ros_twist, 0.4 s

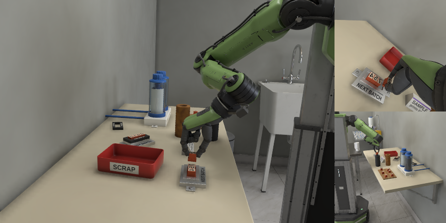R 230 -399 66, -7 -9 -99, 27 -96 7, 5, tips 15 33 124, 15 62 125, 7 44 63, -10 42 56. Base. Camera 976 -188 376, -90 -36 -24, -37 93 4

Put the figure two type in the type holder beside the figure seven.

twist: {linear: {x: 0.003, y: 0.001, z: -0.011}, angular: {x: 0.03, y: 0.01, z: 0.02}}
gripper: {position: 0.000}
thumb: {thumb_x: 0.000, thumb_y: 0.000, thumb_z: 0.000}
index: {index_x: 0.000, index_y: 0.000, index_z: 0.000}
middle: {middle_x: 0.000, middle_y: 0.000, middle_z: 0.000}
ring: {ring_x: 0.000, ring_y: 0.000, ring_z: 0.000}
cmd_vel: {linear: {x: 0.000, y: 0.000}, angular: {z: 0.000}}
